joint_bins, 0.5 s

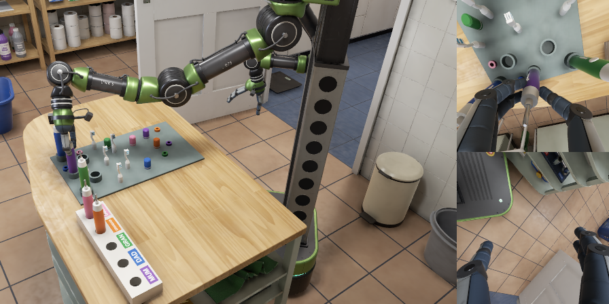R joints -1 -48 138 0 -109 0, 185 -219 760, 36 0 -93, 93 0 36, 126, tips 0 -75 146, 12 74 147, -12 74 147. L joints 19 53 53 -38 -103 -100, 690 491 943, 2 -5 -100, -32 94 -5, 18, tips 0 17 145, 12 -18 147, -12 -18 147. Torso joints 566. Base. Camera 103 1579 1806, 6 -80 -59, -99 -12 6

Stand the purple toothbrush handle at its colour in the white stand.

128 128 128 128 128 128 255 128 128 128 128 128 128 128 128 128 130 134 136 126 118 117 5 128 128 128 128 128 128 128 128 128 128 128 128 128
